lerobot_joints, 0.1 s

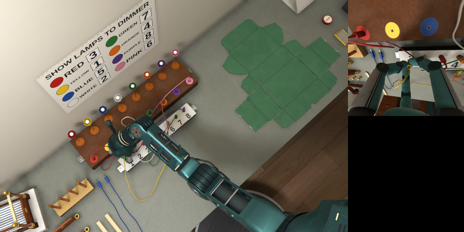R joints 17 43 53 40 -72 132, 637 -73 855, -2 20 -98, -87 -49 -8, 4, tips 0 -4 150, 15 9 152, -7 4 151. Torso joints 677. Base. Camera 352 89 2211, 13 -27 -96, -91 -41 0
{"j1.pos": 17.0, "j2.pos": 42.9, "j3.pos": 52.7, "j4.pos": 39.6, "j5.pos": -71.6, "j6.pos": 132.3, "grip.pos": 2, "thumb_x.pos": 0.0, "thumb_y.pos": -4.4, "thumb_z.pos": 149.6, "index_x.pos": 15.5, "index_y.pos": 8.9, "index_z.pos": 151.7, "middle_x.pos": -6.9, "middle_y.pos": 4.0, "middle_z.pos": 150.8, "t1.pos": 676.6, "forward.pos": 0.0, "left.pos": 0.0, "turn_left.pos": 0.0}

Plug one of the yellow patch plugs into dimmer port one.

{"j1.pos": 16.7, "j2.pos": 42.3, "j3.pos": 53.9, "j4.pos": 39.4, "j5.pos": -71.9, "j6.pos": 133.0, "grip.pos": 11, "thumb_x.pos": 0.0, "thumb_y.pos": 13.0, "thumb_z.pos": 137.6, "index_x.pos": -12.7, "index_y.pos": -7.2, "index_z.pos": 131.6, "middle_x.pos": 18.2, "middle_y.pos": -11.1, "middle_z.pos": 129.7, "t1.pos": 676.7, "forward.pos": 0.1, "left.pos": 0.0, "turn_left.pos": 0.0}
